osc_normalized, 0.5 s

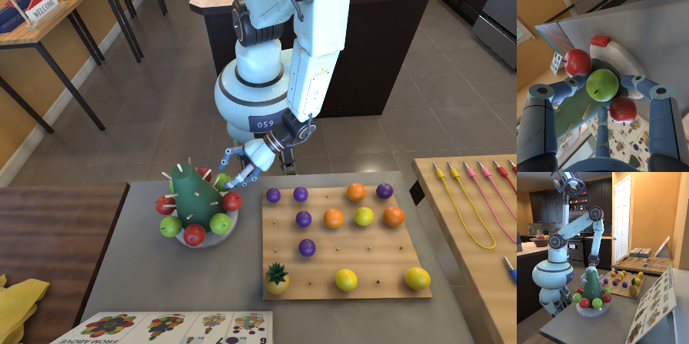R 286 -182 849, 11 -85 -51, 86 34 -37, 61, tips 0 -38 147, 33 20 147, -34 19 146. Base. Camera 721 -166 1426, -60 10 -80, 25 97 -7

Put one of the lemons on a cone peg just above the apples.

[0.298, 0.480, 0.213, 0.141, -0.076, -0.061, 0.13, 0.000, 0.000, 0.000, 0.000, 0.000, 0.000, 0.000, 0.000, 0.000, 0.000, 0.000, 0.000]
